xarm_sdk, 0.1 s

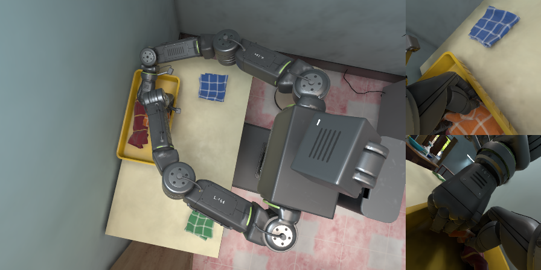R 596 -78 54, -3 45 -89, -6 89 45, 0, tips 12 28 105, 18 41 105, 3 40 106, -11 39 102, -24 40 92. L 521 -82 41, -4 45 -89, -6 89 45, 0, tips 10 -34 104, 18 -43 106, 1 -43 106, -11 -39 102, -24 -40 92. Base. Camera 330 55 995, 2 -7 -100, -96 -27 0
right.set_servo_cartesian([595.5, -78.1, 53.8, 153.1, 0.0, -176.4])
right.set_gripper_position(3)
right.move_thumb(11.9, 27.9, 104.5)
right.move_index(18.0, 41.3, 105.3)
right.move_middle(3.3, 40.2, 106.3)
right.move_ring(-10.6, 38.5, 102.4)
right.move_little(-23.7, 40.1, 91.9)
left.set_servo_cartesian([520.9, -82.2, 40.8, 153.0, -0.3, -176.1])
left.set_gripper_position(0)
left.move_thumb(10.3, -34.4, 103.7)
left.move_index(18.3, -42.8, 105.7)
left.move_middle(1.5, -42.9, 105.6)
left.move_ring(-10.8, -38.7, 102.2)
left.move_little(-23.5, -39.9, 92.2)
base.move(0.0, 0.0, 0.0)

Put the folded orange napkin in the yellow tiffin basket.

right.set_servo_cartesian([596.6, -84.1, 46.8, 151.9, 0.2, -176.4])
right.set_gripper_position(0)
right.move_thumb(16.1, 59.2, 89.4)
right.move_index(15.4, 23.3, 96.3)
right.move_middle(4.1, 30.1, 100.1)
right.move_ring(-10.6, 39.2, 102.4)
right.move_little(-23.5, 40.3, 91.9)
left.set_servo_cartesian([520.6, -88.8, 32.0, 152.4, -0.1, -176.2])
left.set_gripper_position(6)
left.move_thumb(16.3, -61.5, 89.6)
left.move_index(15.8, -25.8, 97.6)
left.move_middle(3.9, -33.6, 100.7)
left.move_ring(-10.7, -38.8, 102.2)
left.move_little(-23.5, -39.8, 92.2)
